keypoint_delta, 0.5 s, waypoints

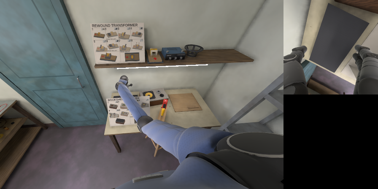R -186 840 841, -5 98 18, 43 18 -88, 150, tips 0 -87 177, 15 85 178, -15 86 178. Base. Head -20 44. Camera 1753, 0 70 71, 100 0 0

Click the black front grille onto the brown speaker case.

R475541516558529489464481444t500499500i500500500m500500500 B500500500
